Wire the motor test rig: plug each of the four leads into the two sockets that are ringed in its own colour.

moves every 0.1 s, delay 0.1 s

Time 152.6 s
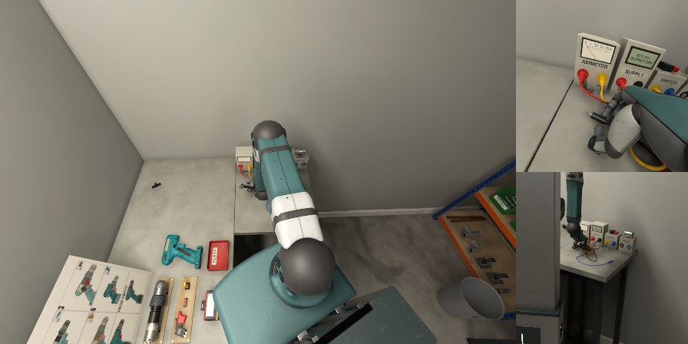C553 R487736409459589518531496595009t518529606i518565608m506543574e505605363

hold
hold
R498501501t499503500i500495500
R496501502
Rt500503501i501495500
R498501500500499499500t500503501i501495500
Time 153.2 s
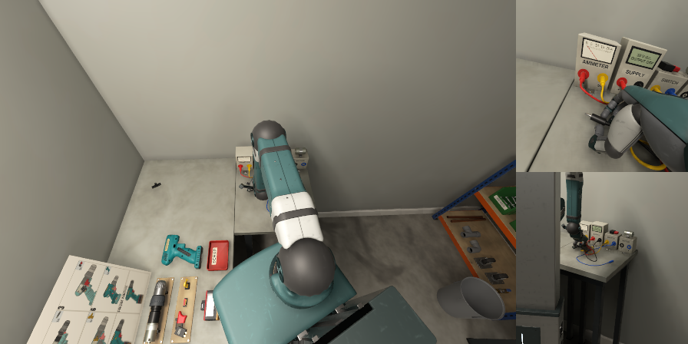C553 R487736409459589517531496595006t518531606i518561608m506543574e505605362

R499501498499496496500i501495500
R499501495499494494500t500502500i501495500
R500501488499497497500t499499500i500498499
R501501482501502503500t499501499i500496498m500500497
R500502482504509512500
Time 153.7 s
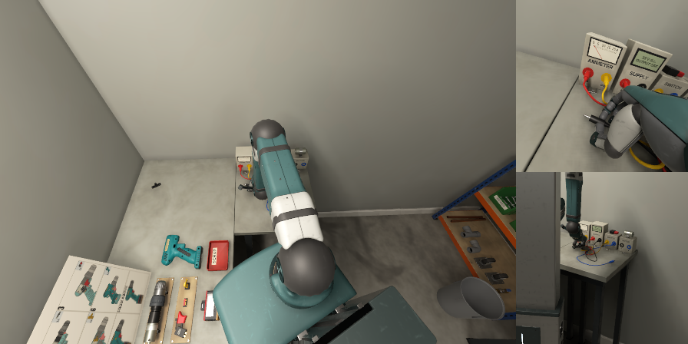C553 R487736407462591515526495596001t518534606i519557609m506543574e504603362

R500502487506515519500t500503499m501500497
R500502493506514519500i501496498m500500497
R501501496505510514500
R501501498503505508500m500500497
hold
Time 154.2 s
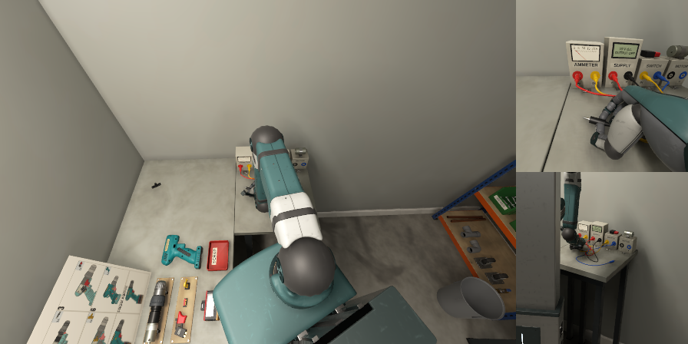C553 R486736402445578530545496589001t518534606i519556608m506543569e504610362

hold
Rt501504498i501494497m500501499
R500501499t501511494i502488493
R498500496t502519489i504482487
R497498493t503522486i504479485m500500498
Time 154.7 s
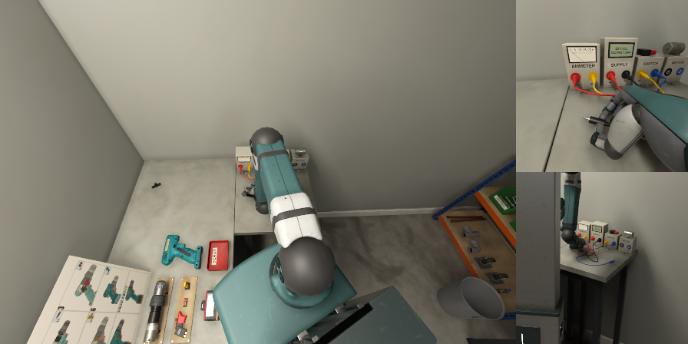C553 R486736402444576532546497589000t518534606i519556608m506544567e504611362

R497494493501499500500m500500497
R498488494t502519489i504482488
R503479498499502501500t501515492i503486491m500500497
R511471502497505502500t501511494i502489493
R523466507493509504500i502490494m500501498
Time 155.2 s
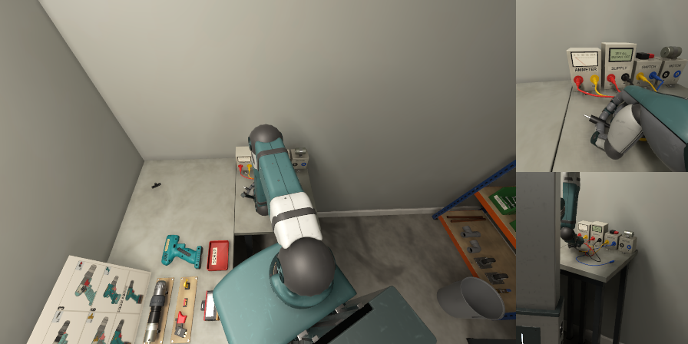C553 R486731399443576532546497589000t518535606i519555608m506544563e503607362

R533465510490514506500t501511494m500501500
R542470513488518508500t502512493i500488493
R548479514486521509500t502514492i502487492
R552489516485523510500
R554495516485524510500
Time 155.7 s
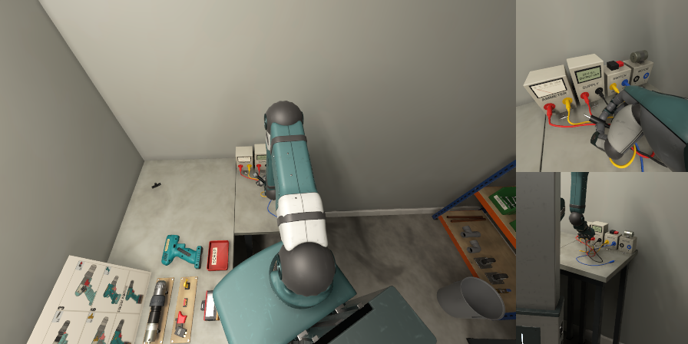C553 R503716404443575534567518572000t518535606i519555608m506545562e515586360

R556499516485524510500t502517490i503485490
R556500516485524510500t502519489i504483489
R556502516486524510500t502521487i504481487
R555505516487524509500t503522485i505479484
R551511514488522508500
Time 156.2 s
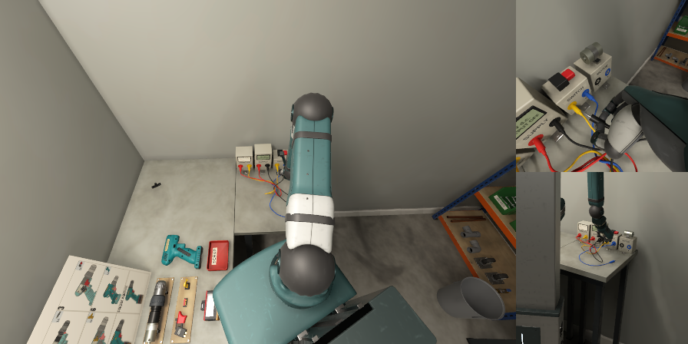C553 R529715413445574539583546531000t518535606i519555608m506545562e531580357

R543516513490518507500
R528521509493511504500
R514522506497505502500
R506518504
R502513502
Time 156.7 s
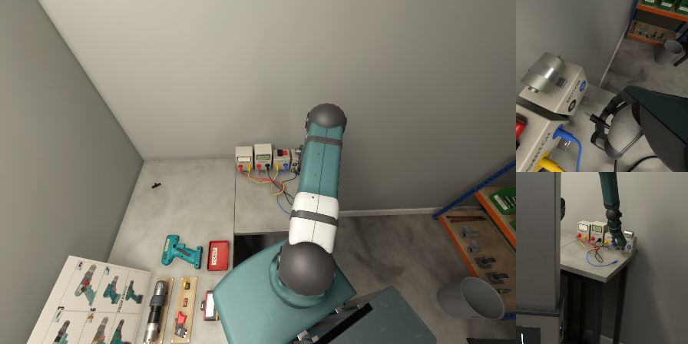C553 R547724419448575542582557500000t518536606i519555608m506545562e541589358

R501506500500500500500t502518488i504482487
R501502500t501515491i503485490m500500499
Rt500511494i502489493
Rt501510495i502490494
Rt501510494
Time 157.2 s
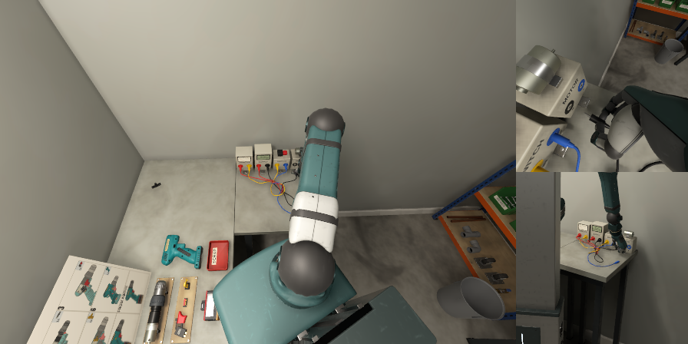C553 R548727420448575542582557500000t518535606i520555608m506545562e541592359

hold
hold
hold
hold
hold
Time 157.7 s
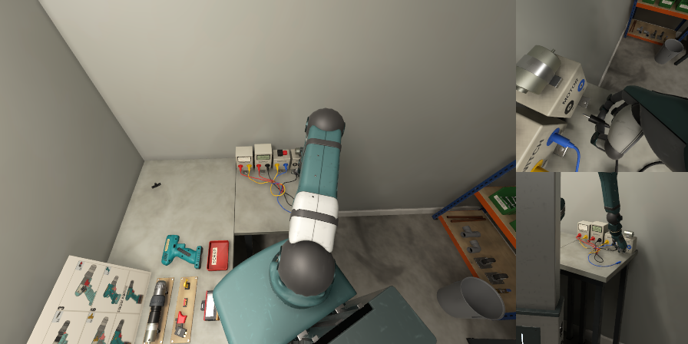C553 R548727420448575542582557500000t518535606i522555608m506545561e541592359

hold
hold
hold
hold
R500500506496497500500
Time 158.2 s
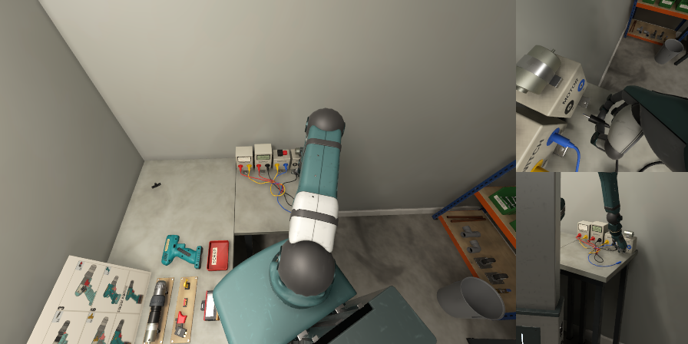C553 R548727420448575542582557500000t518535606i522555608m506545561e541592359

R501500513493495500500t503511494i499490494m500500501
R501499517491493500500
R501499516491494500500t503514492i499488492
R501499509494496500500
hold
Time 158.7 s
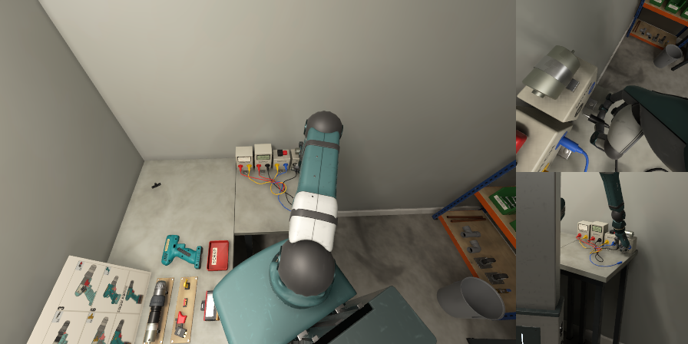C553 R548727425445578529582557500000t519535606i522555608m506545562e541596360

Rt501513493i501488493
R500499501500500500500t501511494i501490494
R500500501
hold
hold
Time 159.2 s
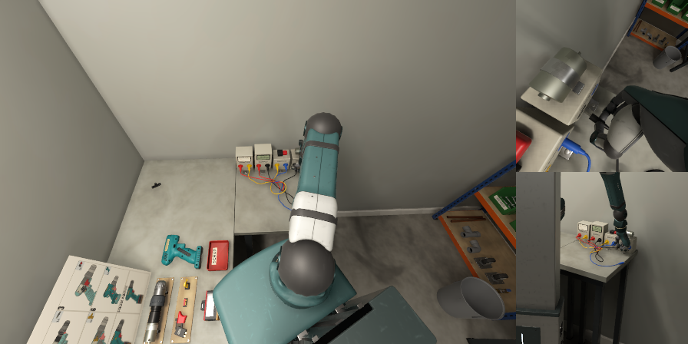C553 R548727426445579526582557500000t520535606i519555608m506545562e541597360

hold
hold
hold
R500500500503497499500
R501500500505495497500
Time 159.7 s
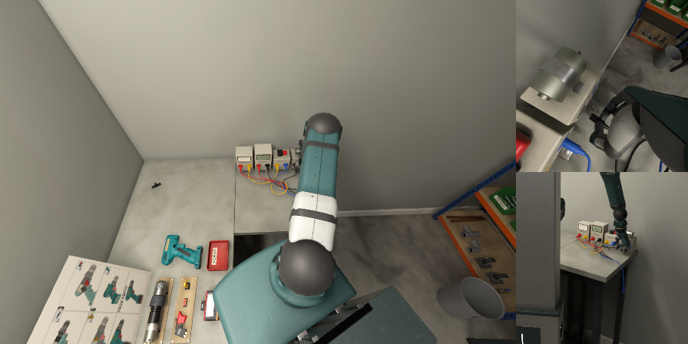C553 R548727426445579526582557500000t520535606i519555608m506545562e541597360

R501499500506493497500
R500500500505494497500
R500500500503496498500
hold
hold
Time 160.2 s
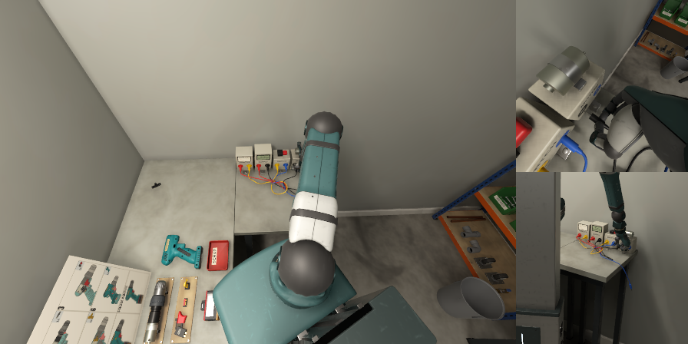C553 R548727426446579528584553512000t520535606i519555608m506545562e541596360

hold
hold
hold
R500500502t499511494
R499500503
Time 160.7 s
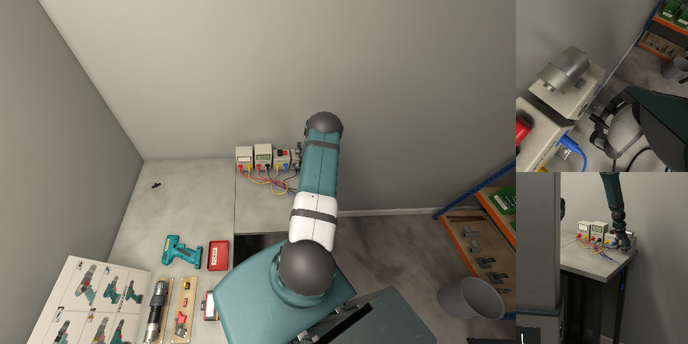C553 R548727426446579528584553513000t520535606i519555608m506545562e541596360

R499500503
R500500503
R500500503
R500500503
R500499503501499500500
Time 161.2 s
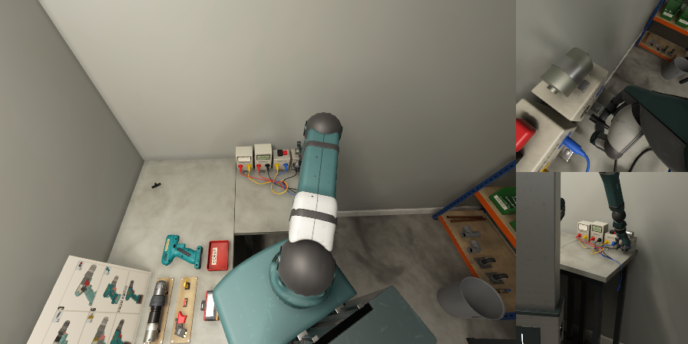C553 R548727427446579528584553513000t519535606i519555608m506545562e541597360

R500499504t500512494i502489493
R500500505t501514492i503487491
R500500506t501516491i502484489
R499498507t501517489i501481486
R498499507500499500500t503519488i504480486
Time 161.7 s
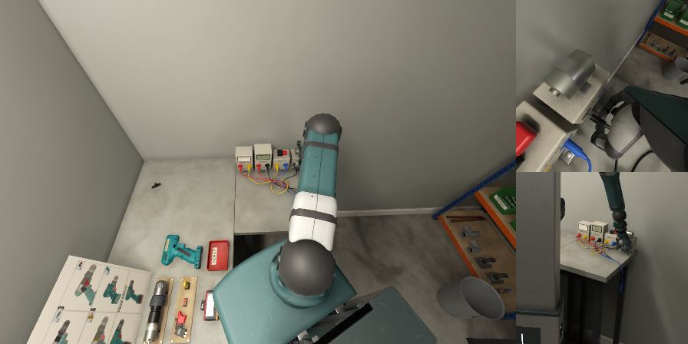C553 R548727429446579528584553513000t518536606i519556609m506545562e541597361

R499499508t504521486i505478484
R499499507t503521486
R499498508i505479484
R499498510
R499497511
